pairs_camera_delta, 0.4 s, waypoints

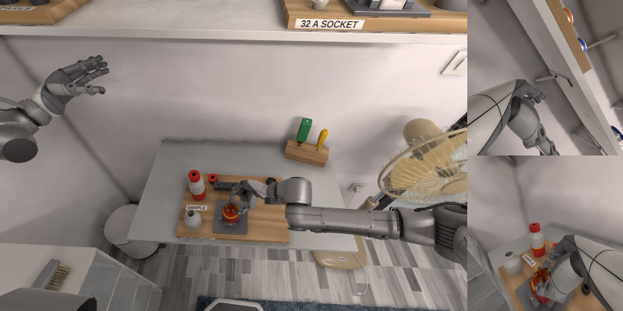R 7 175 744, -56 72 41, -46 -68 57, 20, tips 15 26 134, 16 77 136, 7 47 74, -11 45 67. L -334 -201 527, 94 -32 13, 33 75 -58, 104, tips 9 10 133, 25 -112 135, 7 -113 135, -11 -113 131. Camera 818, 0 -64 -77

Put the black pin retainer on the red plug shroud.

R: position x=+35 y=-30 z=+9 rotation rx=-0.4 ry=+14.3 rz=+18.0 grip=+20 thumb thumb_x=-3 thumb_y=-14 thumb_z=+0 index index_x=+0 index_y=+12 index_z=+0 middle middle_x=-1 middle_y=+0 middle_z=+5 ring ring_x=+0 ring_y=-2 ring_z=+4 | L: position x=+0 y=+0 z=+0 rotation rx=+0.1 ry=-0.1 rz=+0.0
